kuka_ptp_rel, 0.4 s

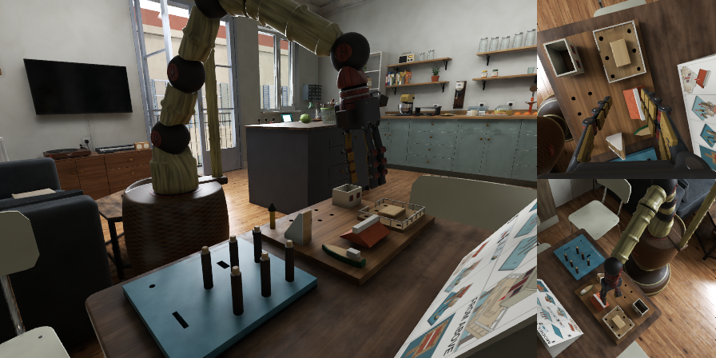R joints -23 28 -4 98 6 49 116, 623 278 901, 11 13 -99, 99 -11 9, 60. Torso joints 50. Camera 1006 -272 1062, -79 56 -25, 58 81 -3

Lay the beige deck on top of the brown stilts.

PTP_REL {A1 -7.74, A2 11.54, A3 -1.95, A4 -16.20, A5 -5.31, A6 13.28, A7 1.07}
